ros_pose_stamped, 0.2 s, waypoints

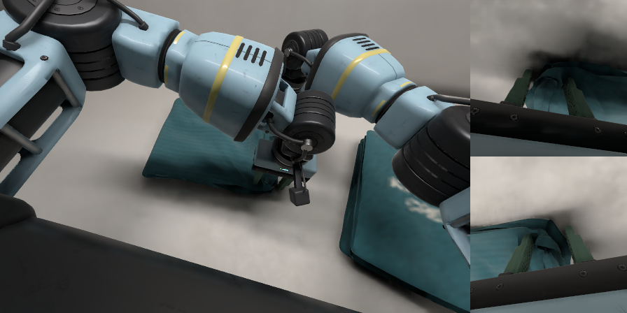R 653 18 818, 2 16 -99, 10 -98 -16, 50. L 444 -3 817, 4 15 -99, -6 99 14, 50. Base. Head 14 54. Camera 205 18 1232, 56 14 -81, 25 -97 0
right_pose: {position: {x: 0.6526, y: 0.0184, z: 0.8179}, orientation: {x: -0.995, y: -0.048, z: -0.015, w: 0.082}}
right_gripper: {position: 0.0497}
left_pose: {position: {x: 0.4438, y: -0.0035, z: 0.8173}, orientation: {x: -0.031, y: 0.997, z: 0.073, w: 0.024}}
left_gripper: {position: 0.0500}
base: {forward: 0.0000, left: 0.0000, turn_left: 0.000}
head: {pan: 0.251, tilt: 0.950}

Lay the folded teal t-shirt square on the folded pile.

right_pose: {position: {x: 0.6525, y: 0.0188, z: 0.8148}, orientation: {x: -0.995, y: -0.048, z: -0.014, w: 0.084}}
right_gripper: {position: 0.0428}
left_pose: {position: {x: 0.4444, y: -0.0019, z: 0.8136}, orientation: {x: -0.030, y: 0.996, z: 0.079, w: 0.023}}
left_gripper: {position: 0.0440}
base: {forward: -0.0002, left: -0.0001, turn_left: 0.000}
head: {pan: 0.250, tilt: 0.950}
